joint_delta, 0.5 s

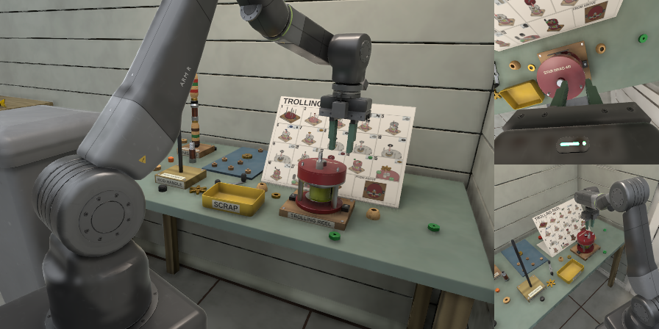R joints 2 42 64 0 74 -9, 642 -86 187, 1 -1 -100, 13 -99 1, 33. Torso joints 362. Base. Camera -113 -454 417, 70 63 -33, 67 -74 2

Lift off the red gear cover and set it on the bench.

R463483545504477447500
